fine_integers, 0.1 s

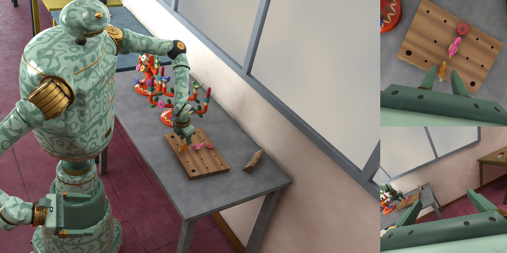R 289 -475 1143, 84 50 -21, 48 -87 -12, 110. L 423 263 909, 17 25 -95, 80 -60 -1, 36. Base. Camera 643 -1185 2112, -11 79 -61, 96 25 15
28877,-47500,114292,-21239,-4453,-16629,11000,42330,26289,90947,-26541,-13264,-4013,3613,0,0,0

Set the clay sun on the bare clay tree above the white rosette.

28869,-47488,114293,-21236,-4451,-16633,11000,42363,26234,90213,-26547,-13277,-4019,3613,2,-7,-2
